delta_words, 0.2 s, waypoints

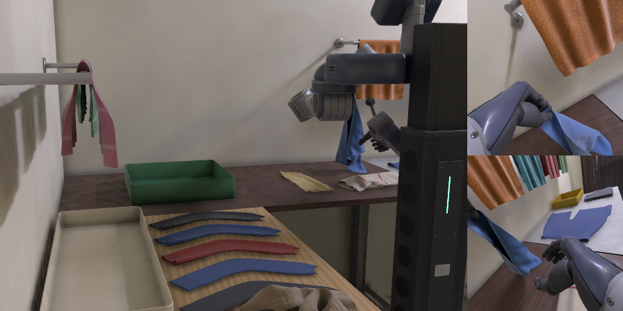R 499 316 1904, -38 53 76, 89 -1 46, 45, tips 15 17 124, 21 77 125, 4 77 125, -12 78 122, -27 79 109. L 461 161 2066, 1 95 32, 25 31 -92, 0, tips 15 -38 126, 21 -52 126, 4 -50 126, -12 -47 122, -28 -49 110. Base. Camera 468, 0 19 98, 100 0 0

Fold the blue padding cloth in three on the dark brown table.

R right 2 away 2 ccw 2 close 9t500505500i500495500m500496500r500495500l500496500 L right 0t502478491i499514495m501506497r500499500l500500500 B500500500
